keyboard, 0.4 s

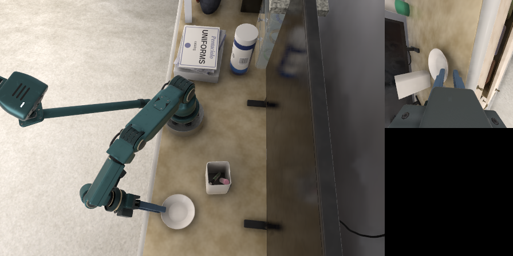R -118 942 144, 74 67 -8, -66 74 7, 21. Camera 967, -1 91 41, 100 1 0

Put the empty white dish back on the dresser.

> a13 r26 w1 i1 j7 z5
